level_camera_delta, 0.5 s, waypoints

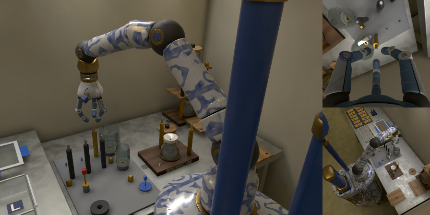R -243 489 914, 0 100 1, -88 0 48, 29, tips 0 -22 146, 20 11 147, -20 12 146. Base. Camera 676, 1 43 90, 100 -3 0

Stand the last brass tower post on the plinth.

R501538500499500501499t500501500i498500500m500500500 B500500500
